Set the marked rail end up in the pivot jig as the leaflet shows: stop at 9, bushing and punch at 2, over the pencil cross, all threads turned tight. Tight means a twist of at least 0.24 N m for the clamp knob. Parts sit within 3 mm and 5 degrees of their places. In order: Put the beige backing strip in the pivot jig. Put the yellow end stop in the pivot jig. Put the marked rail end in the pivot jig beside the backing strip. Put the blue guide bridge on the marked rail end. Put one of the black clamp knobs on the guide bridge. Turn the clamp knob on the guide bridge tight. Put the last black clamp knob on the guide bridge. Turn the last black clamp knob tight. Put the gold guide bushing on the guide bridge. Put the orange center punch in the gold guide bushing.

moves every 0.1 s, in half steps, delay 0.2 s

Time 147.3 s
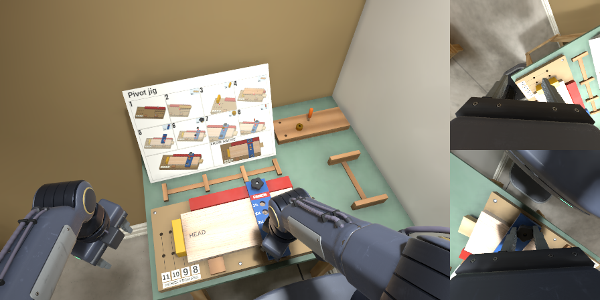C555 R523686305500600500440500420037e542568257 L431661298500600500538500592073e439574225

hold
R503478502e518488501
R506450509500500500494e542472500
R508446521500492500500
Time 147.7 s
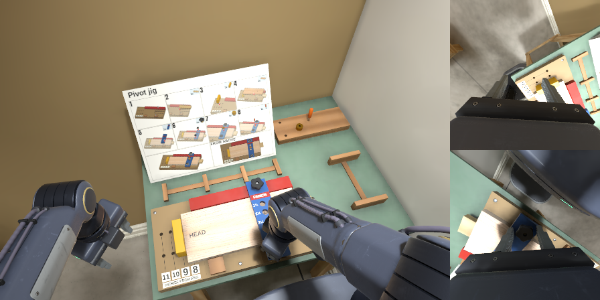C555 R523686305500600500441500419048e542568258 L431661298500600500538500592073e439574225

R512462533500480500500
R516482554500460500500
R521492576500442500500
R527498594500432500500
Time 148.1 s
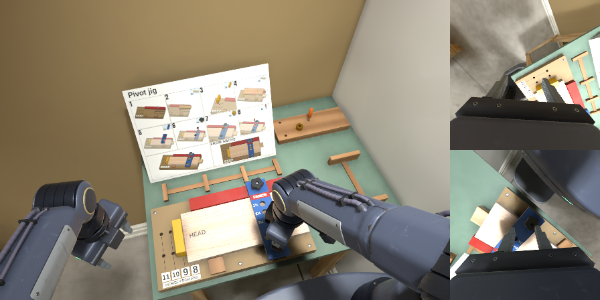C555 R525676310500600500450500414042e550563260 L431661298500600500538500592073e439574225

R531500603500428500500
R531500608502428501500
R529498607502428501500
R530498605500428500500
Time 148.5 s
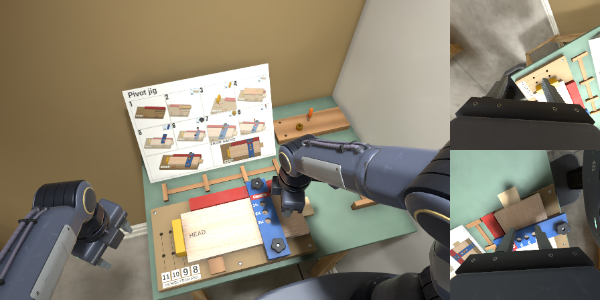C555 R530676331500600500498500400042e553562279 L431661298500600500538500592073e439574225

R531498603500428500500
R532498606502428501500
R532498606502428501500
R532500606500428500500
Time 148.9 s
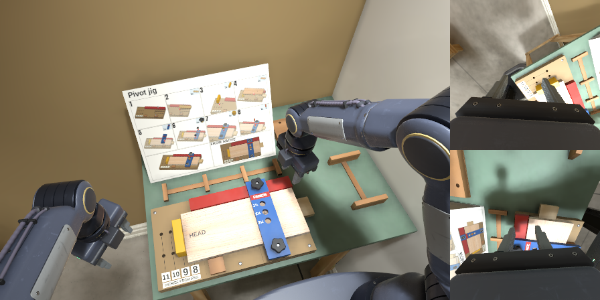C555 R536676354500600500549500413042e559565298 L431661298500600500538500592073e439574225

R530500605500428500500
R530498605502428501500
R532498606502428501500
R532500606502428501500
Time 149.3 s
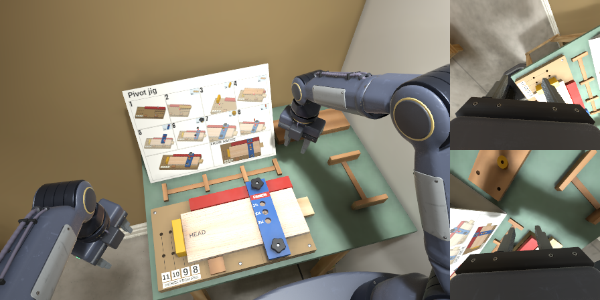C555 R542676374500600499584500445042e566572315 L431661298500600500538500592073e439574225

R530500605502426501500
R525500590503432499500
R520502571503442499500
R515518549500462500500
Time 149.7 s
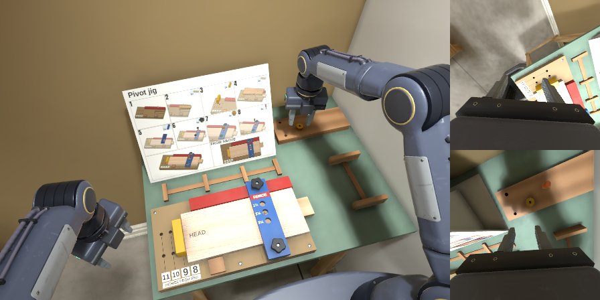C555 R549676400500600500600500502042e572584330 L431661298500600500538500592073e439574225

R510540530500484500500
R505536515
R504516505
hold
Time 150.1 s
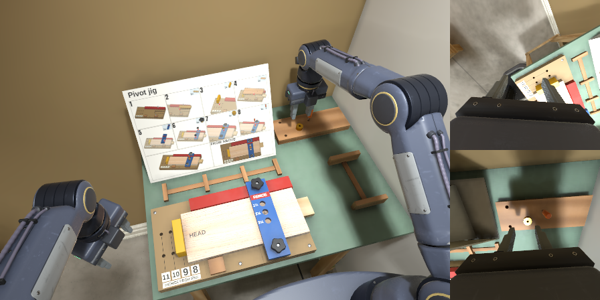C555 R552682409500600499597500525042e574595339 L431661298500600500538500592073e439574225

hold
R504516498502502501500
R507534497
R509544496500502500500
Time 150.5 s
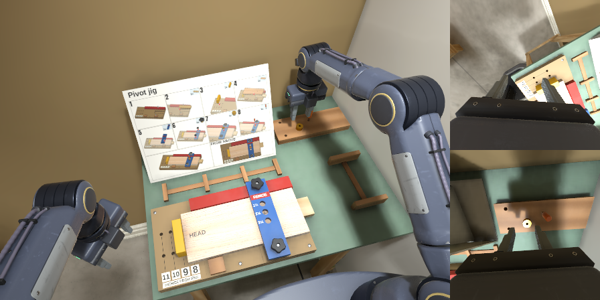C555 R552683410500600500597500525042e574597339 L431661298500600500538500592073e439574225

R509544496500502500500
R508544495
R504536498
R501520498
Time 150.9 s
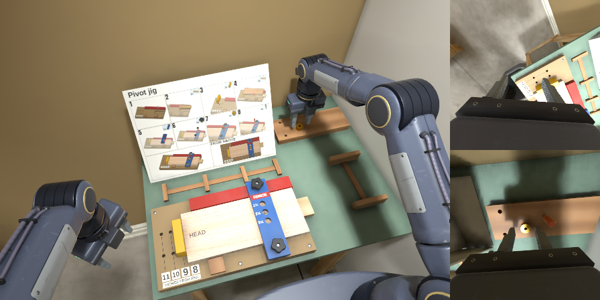C555 R553693409500600500597500524042e574600341 L431661298500600500538500592073e439574225

hold
hold
hold
R503498499502500501460
R503498499500500500460
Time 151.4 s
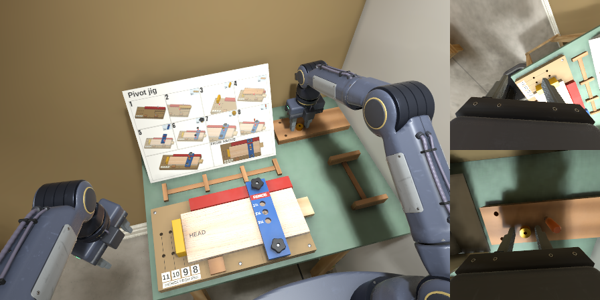C555 R553697409500600500597500524042e573602342 L431661298500600500538500592073e439574225

R502498497500500500460
R502500497
R501498498500500500472
hold
